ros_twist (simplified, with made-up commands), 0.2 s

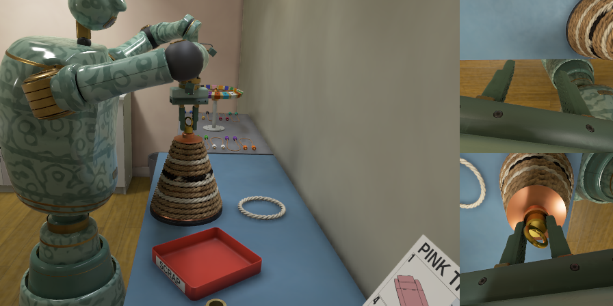R 375 45 287, 1 0 -100, -95 -30 -1, 28. L 357 282 368, 1 0 -100, -19 -98 0, 58. Base. Camera 438 -1167 598, 6 95 -31, 100 -4 6

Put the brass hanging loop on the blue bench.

right_twist: {linear: {x: 0.000, y: 0.000, z: 0.000}, angular: {x: -0.04, y: -0.01, z: 2.03}}
right_gripper: {position: 0.017}
left_twist: {linear: {x: 0.000, y: 0.000, z: 0.000}, angular: {x: 0.00, y: 0.00, z: 0.00}}
left_gripper: {position: 0.058}
cmd_vel: {linear: {x: 0.000, y: 0.000}, angular: {z: 0.00}}
